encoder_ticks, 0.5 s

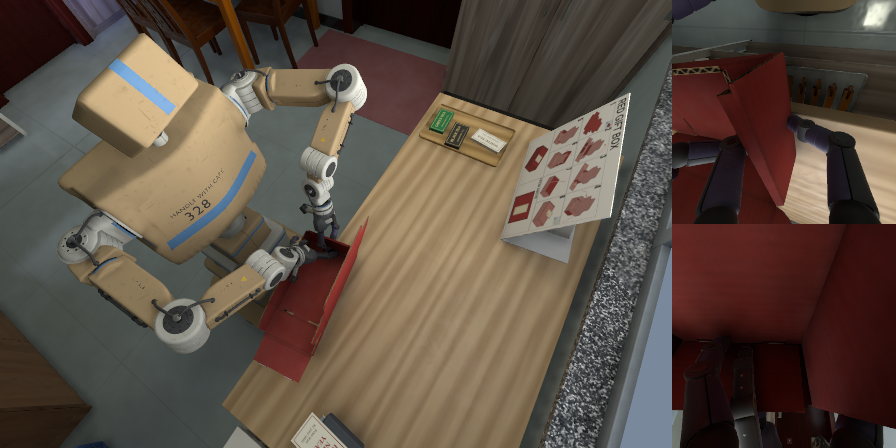R joints 88 7 -104 91 -41 4 -15, 346 77 17, -9 58 -81, -99 -15 1, 126, tips 0 -72 146, 0 73 146. L joints 105 23 -117 117 -49 -14 94, 387 102 23, 24 -28 -93, -5 95 -30, 3, tips 0 10 143, 0 -10 145. Torso joints 416. Base. Camera 701 -179 962, -32 33 -89, 83 54 -10
3048,2130,868,3086,1583,2098,1882,126,0,-72,146,0,73,146,3240,2307,718,3380,1494,1887,3123,3,0,10,143,0,-10,145,416,0,0,2048

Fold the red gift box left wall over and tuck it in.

3038,2107,860,3044,1587,2112,1865,113,0,-66,146,0,71,146,3239,2308,718,3378,1497,1889,3119,0,0,-9,133,0,21,125,415,0,0,2048
